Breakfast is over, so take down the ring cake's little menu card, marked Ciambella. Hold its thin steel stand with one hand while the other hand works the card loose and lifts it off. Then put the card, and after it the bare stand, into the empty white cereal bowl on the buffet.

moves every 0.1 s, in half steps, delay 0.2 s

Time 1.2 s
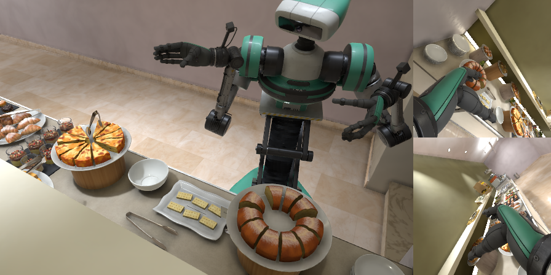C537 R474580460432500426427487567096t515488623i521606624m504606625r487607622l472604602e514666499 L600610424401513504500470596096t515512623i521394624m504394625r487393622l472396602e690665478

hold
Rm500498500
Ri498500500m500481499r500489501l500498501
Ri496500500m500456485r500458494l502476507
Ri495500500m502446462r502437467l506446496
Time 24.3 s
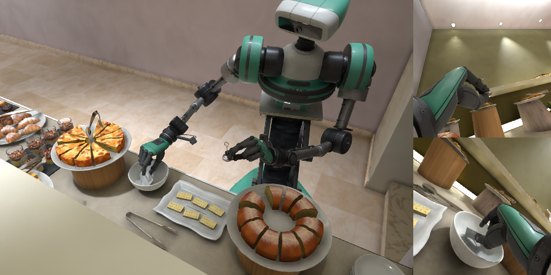C537 R447685443464582455449442436010t515529624i515564625m507544570r490540562l478540556e502666561 L519638414407514466508598520001t515467624i525452625m507450625r490457556l478458551e634674478

Rm500500502
hold
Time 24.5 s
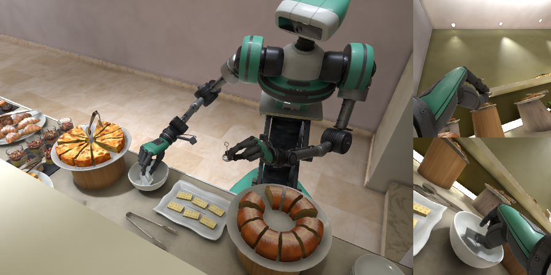C537 R447685443464582455449442436011t515529624i515565625m507544572r490540565l478540558e502666561 L519638414407514466508598520001t515467624i525452625m507450625r490457556l478458551e634674478

Rm500500502l501499501
hold
hold
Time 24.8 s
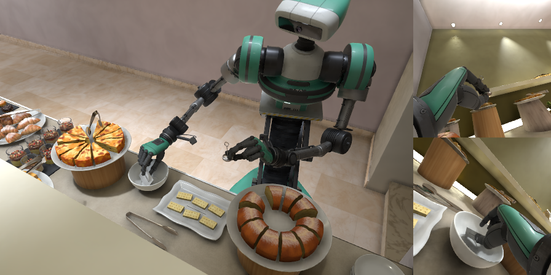C537 R447685443464582455449442436011t515529624i515565625m507544574r490540566l478540559e502666561 L519638414407514466508598520001t515467624i525452625m507450625r490457556l478458551e634674478

R503490500
R504478499
R507456499
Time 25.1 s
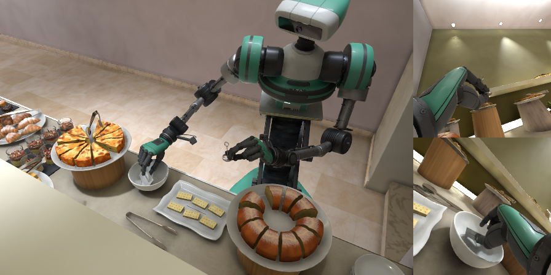C537 R447685443464582455449443436011t515529624i515565625m507544574r490540566l479539560e502666561 L519638414407514466508598520001t515467624i525452625m507450625r490457556l478458551e634674478

R509436498
R514418495500500497500
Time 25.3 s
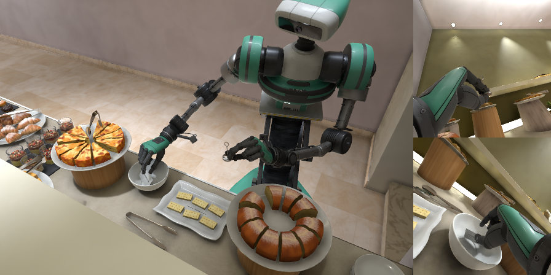C537 R447682443464582455449443436011t515529624i515565625m507544574r490540566l479539560e501666562 L519638414407514466508598520001t515467624i525452625m507450625r490457556l478458551e634674478

R520412490502498493500t500498500i500503500e458462492
R532410482506496486500t500496500i500504500 Lt504483494i497505498
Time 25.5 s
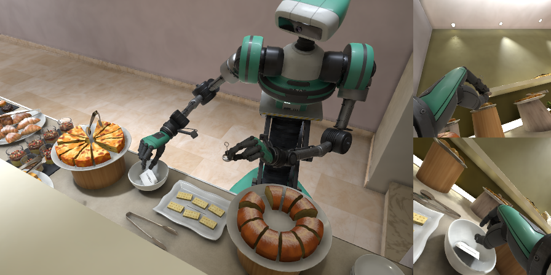C537 R448675443464582455449442436011t515529624i515565625m507544574r490540566l479539560e499664562 L519638414407514466508598520001t515467624i525452625m507450625r490457556l478458551e634674478

R541412474508492479500
R550420469510488472500
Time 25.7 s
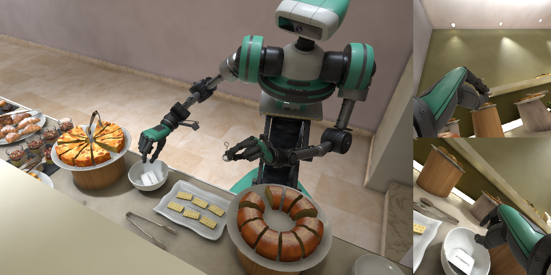C537 R450666442467583455448445435012t515528624i515566625m507544574r490540566l479539560e496661561 L519638414407514466508598520001t515467624i525452625m507450625r490457556l478458551e634674478

R553428466511488467500
R555432465512488465500
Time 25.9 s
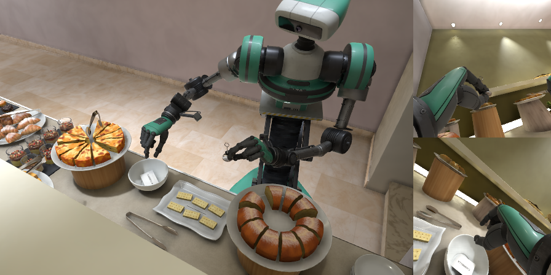C537 R455658439475587457446451432016t515525624i515568625m507544575r490540566l479539560e490656558 L519638414407514466508598520001t516467624i523451625m507450625r490457556l478458551e634674478

R553434464512486465500e449428449
R553436464512486465500
